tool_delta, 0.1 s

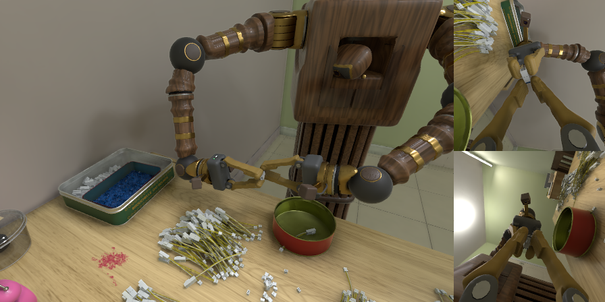R 65 323 433, 85 -18 -49, 19 98 -3, 8. L 93 318 456, -84 18 51, -19 -98 4, 7. Camera 1204, -1 50 87, 100 1 0

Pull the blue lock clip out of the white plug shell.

R501500500500500500497 L498500501500500500493
